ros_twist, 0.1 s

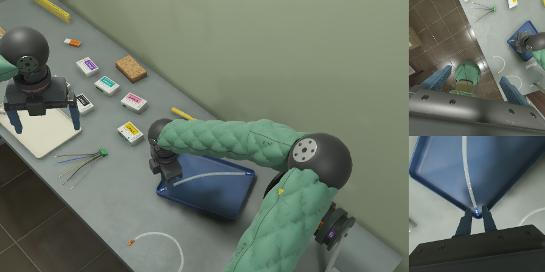R 755 -291 830, 0 0 -100, -93 -37 0, 23. L 641 -42 1232, 0 0 -100, 0 -100 0, 110. Camera -127 -279 2084, 64 -8 -77, -11 -99 2

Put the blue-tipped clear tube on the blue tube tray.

right_twist: {linear: {x: -0.028, y: -0.052, z: 0.189}, angular: {x: 0.00, y: 0.00, z: 0.00}}
right_gripper: {position: 0.023}
left_twist: {linear: {x: -0.003, y: 0.002, z: 0.002}, angular: {x: 0.00, y: 0.00, z: 0.00}}
left_gripper: {position: 0.110}
